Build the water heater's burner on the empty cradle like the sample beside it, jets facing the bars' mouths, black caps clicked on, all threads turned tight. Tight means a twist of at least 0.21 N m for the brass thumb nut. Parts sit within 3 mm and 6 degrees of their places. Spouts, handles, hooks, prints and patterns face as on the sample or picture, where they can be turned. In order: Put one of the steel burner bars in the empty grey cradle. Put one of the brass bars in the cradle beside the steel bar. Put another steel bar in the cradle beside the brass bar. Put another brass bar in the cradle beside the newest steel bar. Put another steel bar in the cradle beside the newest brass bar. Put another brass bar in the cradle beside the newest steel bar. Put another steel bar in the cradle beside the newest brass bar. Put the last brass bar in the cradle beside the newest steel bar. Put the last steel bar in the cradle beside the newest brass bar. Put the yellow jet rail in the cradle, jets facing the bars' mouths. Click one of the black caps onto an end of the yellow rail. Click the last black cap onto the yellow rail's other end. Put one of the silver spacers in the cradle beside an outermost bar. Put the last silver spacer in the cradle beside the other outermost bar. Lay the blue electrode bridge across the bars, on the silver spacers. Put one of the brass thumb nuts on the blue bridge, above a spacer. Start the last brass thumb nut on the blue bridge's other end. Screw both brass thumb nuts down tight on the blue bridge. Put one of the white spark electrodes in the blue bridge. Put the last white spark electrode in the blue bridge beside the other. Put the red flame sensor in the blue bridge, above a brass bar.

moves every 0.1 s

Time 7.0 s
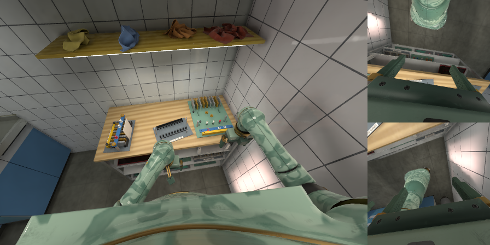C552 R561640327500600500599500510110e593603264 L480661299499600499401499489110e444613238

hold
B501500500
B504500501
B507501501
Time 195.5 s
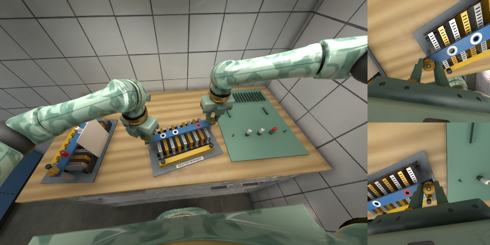C552 R529603338499600502600500509027e592524310 L463604313500600499587499451027e397560287

R500500498499555500500 L501499500501558500500
R500500497499555500500e492484500 L501499500501558499500
R499500497499555500500 L501499500501558499500
R499500498499555500500 L501499500501558499500
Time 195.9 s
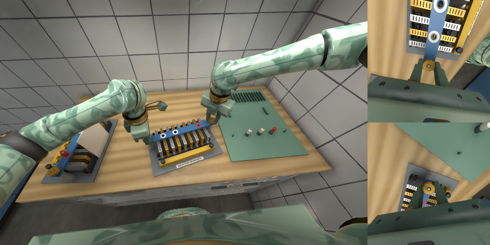C552 R529603338500600502574501433027e589517310 L463605313500600499519499402027e400568285

R499500498499556500500 L501499500501558499500e508518495
R499500498499552500500 L501499500501553499500
R499500498499532500500 L501499500501533499500
L501499500501512499500
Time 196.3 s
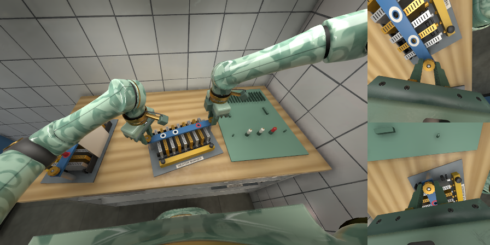C552 R529603338500600502524502403027e586512310 L463605313500600499459499409027e402573284

hold
R498500499499500500500
hold
R498500499499499500510 L501499499501500499510
hold
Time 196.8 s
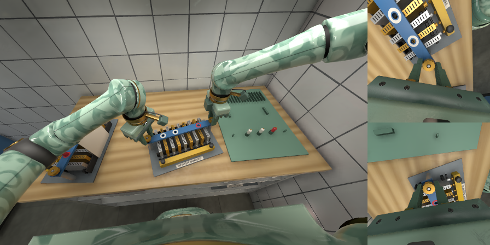C552 R529603337500600501522501402037e586512310 L463604313500600499457500410037e402573284

hold
hold
R500499499500496501500 L500500500500495500500
R500500499500476501500 L500500500500475500500
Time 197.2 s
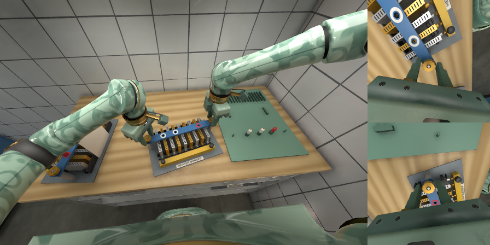C552 R529603337499600501529501404037e586512310 L464605313500600500464500407037e402574283

R500500499500454500500 L500499500500454500500e494489504
R500500500500444500500 L500499499499445500500
R500499500500443500500 L500500499499443500500
R500499500500442501500 L500500499500442500500e493485503
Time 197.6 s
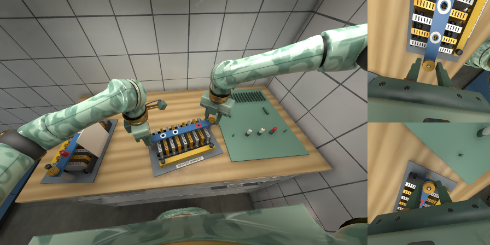C552 R529603337500600500590500457037e590518310 L464604313500600500545500411037e399567285

R500500499500442501500 L500499499500443500500
R500500499501442500500 L500499499500443500500
R500500500501442500500 L499500500500442500500e495486503
R500499500500443500500 L500500500500442499500
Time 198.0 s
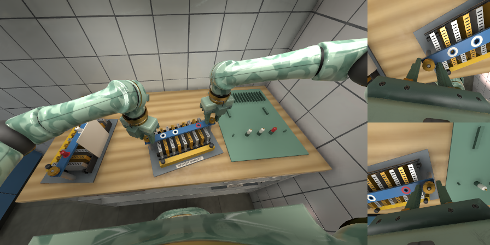C552 R529603337500600501591500542037e592525310 L463605313500600500597500477037e397560287

R500499499500443500500 L500499500500442499500
R500500499500442501500e502510500 L500499499499443500500
R500500500500442501500 L500500499499443500500
R500500500501442500500 L500500499500442500500e498488502
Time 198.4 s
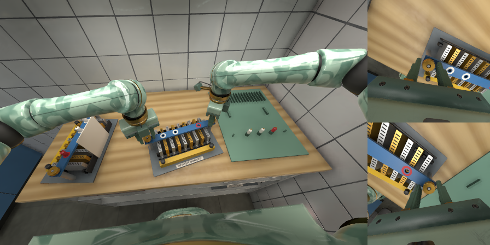C552 R529603337499600500537500593037e594530310 L464604313500600500587500550037e396554288

R500499499501442500500 L500499499500442500500
R500499499500443500500 L500499499499442500500
R500500500500443500500 L500500500499442500500
R500500500500442501500 L500500500500443500500
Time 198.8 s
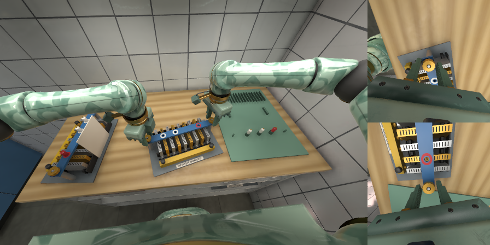C552 R529603337500600500453500588037e595536310 L463605313500600500516500599037e395548289

R500500499500446501463 L500500499500447500463e498491501
R500499499501467500500 L500499499500467500500
R500499500501488500500 L500499499500488500500
hold
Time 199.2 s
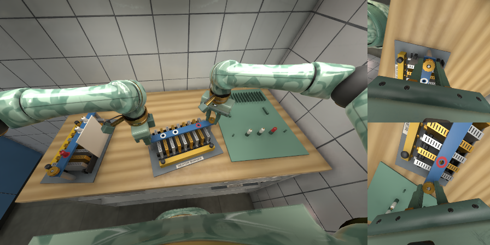C552 R529603337500600500415499552027e596539309 L464605313500600500466500594027e395545290

R499499500500504500500 L500499499500503500500
R499500500500523500500 L500499499500520500500
R499500500500543500500 L500499499500537500500
R500500499500552500500 L500499499500545500500
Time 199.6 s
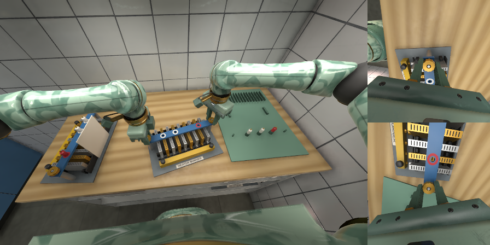C552 R529603337499600501436499577027e596537310 L463605313500600500493500600027e395546290

R500500499500554500500 L500499499500548500500
R500500499500553499500 L500499499500547500500
R500500499499553499500 L500499499500546500500
R500500499499553500500 L500499499500546500500e503514498
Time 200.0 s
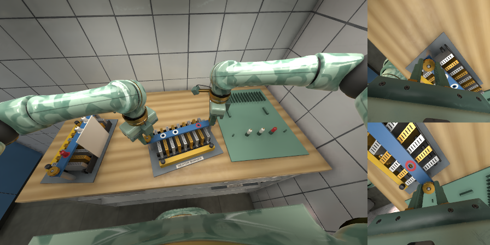C552 R529603337499600501521499598027e595532310 L463605313500600500567500575027e395551289

R500500499499553500500 L500499499500546500500
R500500499499553500500 L500499499501547500500
R500500499499553500500 L500499499501547500500
R500500499499553500500e494485501 L500499499500546500500
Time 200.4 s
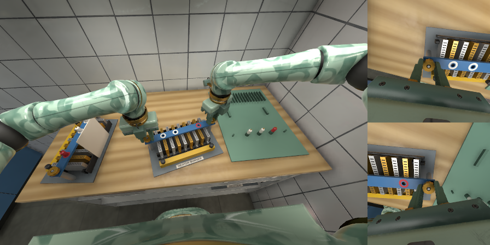C552 R529603337500600501585500553027e594527310 L463605313500600500599500513027e396556288

R500500499499553500500 L500499499500546500500
R500500498499553500500 L500499499501546500500
R500500498499553500500 L501499499501547500500e503515496
R500500498499553500500 L500499499500547500500
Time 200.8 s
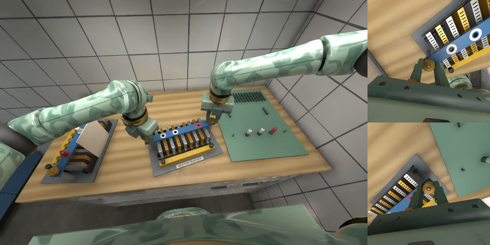C552 R529603337500600501597501476027e591521310 L463605312500600500584500446027e397562286

R500500498499553500500 L500499500500546500500
R499500498499553500500 L501499500500546500500
R499500499499549500500 L500499500501543500500
R499500499499531500500 L500499500501527500500
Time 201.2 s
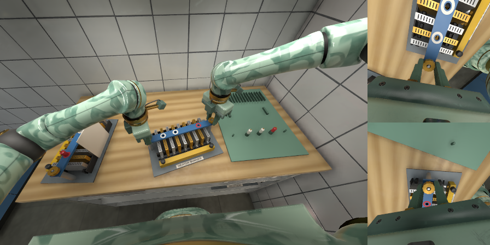C552 R529603337500600501556501417027e588516310 L463605313500600500535500406027e399567285

L500499500500510500500
R500500499500503500500
hold
hold
R500500499500500500500 L500499499500523500500e504510497
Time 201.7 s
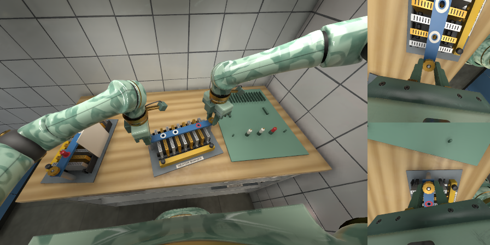C552 R529603337500600501553501415027e588515310 L463605313500600499531499405027e399567285

L500499500501542500500
L501499500501532499500
hold
L500499500500503500500
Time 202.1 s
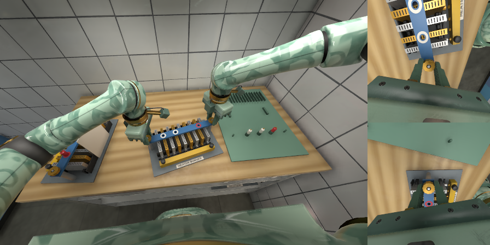C552 R529603338500600501553501415027e588515310 L464605313501600500492500400027e401571284

hold
hold
L500499500500509500500
L500499500500515500500
L500499500501511500500
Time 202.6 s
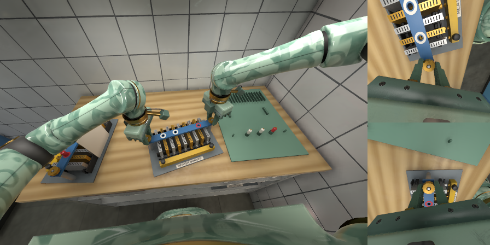C552 R529603337500600501553501415027e588515310 L464605313501600499482499402028e401572284

L500499500501505500500
hold
hold
R500500499500500500510 L500499500500502500510
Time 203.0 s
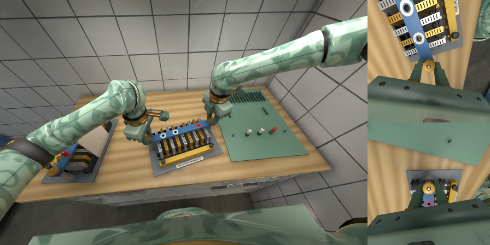C552 R529603337500600501553501415027e588515310 L464605313501600500479500402028e401572284

hold
hold
hold
R500494500 L500495499
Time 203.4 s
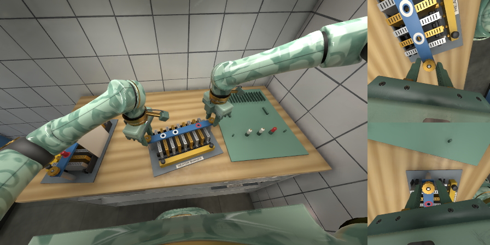C552 R529604337500600501553501415037e588515310 L463605313501600500477500403038e401572284

R500486500 L500486499500499500500
R506476500 L494475498
R516467499 L482465497
R531471498500498500490 L466462496
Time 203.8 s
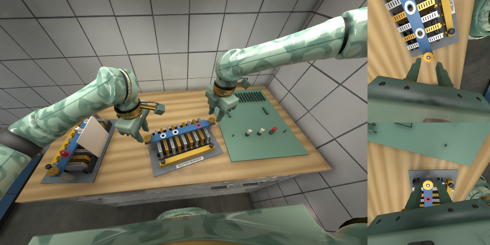C552 R532594337499600501553501415037e592510307 L460595312501600500478500402038e397563285

R546488497500495500500 L450466495
R556505496499492500500e547518475 L440471494e457478468
R561516496499491500500e549530472 L437472494e459481462
R563521496500491499500e547536469 L439473494
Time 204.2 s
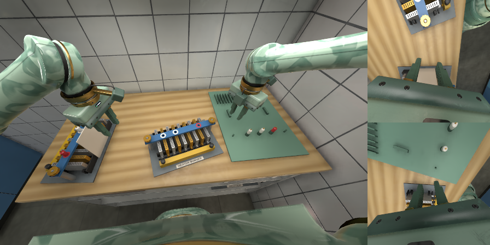C552 R555594336499600501561501421027e611516296 L436581310502600500478501402038e379552273

R564522496500491499500e540532465 L442474494
R562522496500491499500 L452479495
R557521497500492499500 L466485497
R546520498500494499500 L480492498
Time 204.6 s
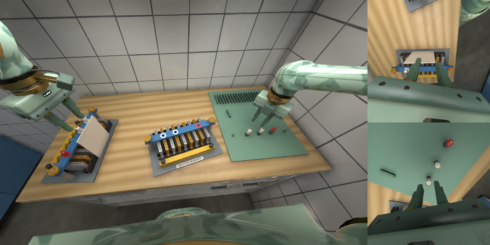C552 R582603336499600501571501430027e626528282 L416572308502600500478500402038e370545260

R530517498 L492497499
R516511499
R506505499
hold
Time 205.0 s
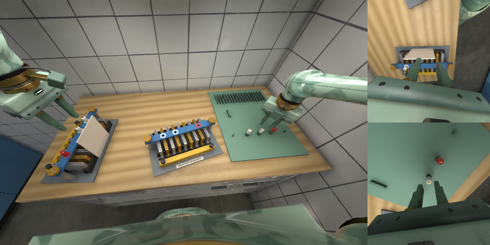C552 R590609335500600500573500432027e629531278 L414571308501600500478500402038e369545258

hold
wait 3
R499499500
hold
hold
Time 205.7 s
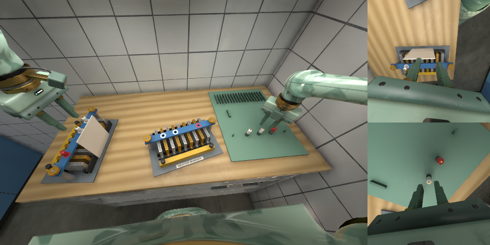C552 R590608335500600501573500432027e629531278 L414571308501600500478500402038e369545258

hold
R500506500501500500500
R501513499
R501520499
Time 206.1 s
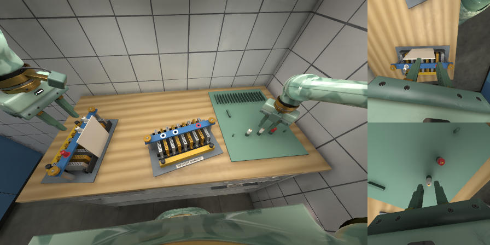C552 R590612335500600501573501432027e629532278 L414571308501600500478500402038e369545258

R500522500
R500516499e499509502
R500508499501500500473
hold
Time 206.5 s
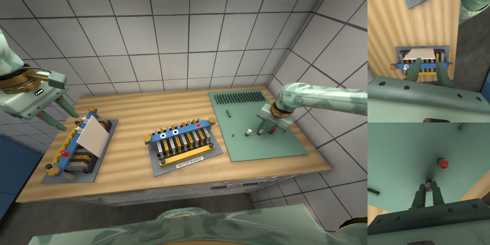C552 R590619335500600502573501432014e628535279 L414571308501600500478500402038e369545258

hold
R500500500
R500499500
R500492500
R499481500
